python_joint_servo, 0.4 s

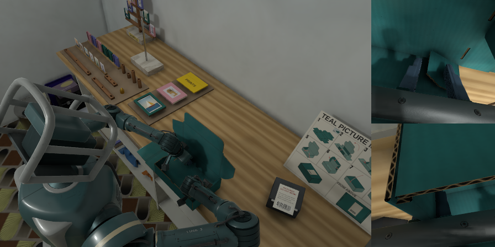R joints 92 32 -124 115 40 -61 102, 471 -120 875, 53 2 -85, -4 100 0, 9. L joints 62 25 -79 102 42 -88 77, 493 60 901, 42 2 -91, -5 100 0, 40. Torso joints 430. Base. Camera 11 -520 1941, 44 53 -73, 77 -64 0
right.servo_j([1.611, 0.562, -2.158, 1.999, 0.706, -1.066, 1.776])
right.gripper.move(0.009)
left.servo_j([1.090, 0.429, -1.374, 1.784, 0.725, -1.543, 1.339])
left.gripper.move(0.040)
torso.move(0.430)
base.move(0.000, 0.000, 0.000)

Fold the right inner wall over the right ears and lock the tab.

right.servo_j([1.587, 0.558, -2.164, 1.987, 0.663, -1.057, 1.798])
right.gripper.move(0.000)
left.servo_j([1.093, 0.442, -1.372, 1.794, 0.726, -1.534, 1.337])
torso.move(0.429)
